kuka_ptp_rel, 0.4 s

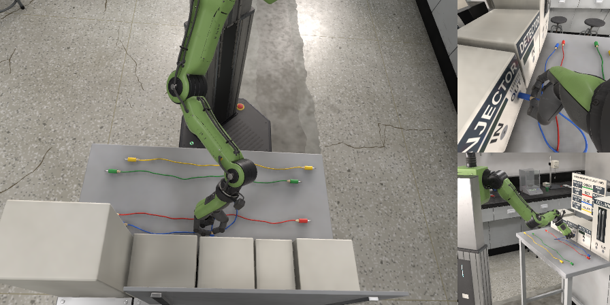R joints 8 36 77 -83 144, 451 -550 38, 52 -21 -83, -68 -70 -24, 0, tips 18 37 105, 22 53 108, 6 45 63, -10 43 56. Torso joints 807. Base. Camera 602 -743 1008, -28 37 -88, 69 72 9

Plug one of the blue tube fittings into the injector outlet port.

PTP_REL {A1 -1.39, A2 0.24, A3 1.55, A4 -0.79, A5 0.95}
SET_thumb({thumb_x -0.1, thumb_y -4.8, thumb_z 2.8})
SET_index({index_x -0.5, index_y 5.1, index_z 2.1})
SET_middle({middle_x 0.0, middle_y -0.6, middle_z 3.0})
SET_ring({ring_x 0.0, ring_y -0.5, ring_z 2.0})
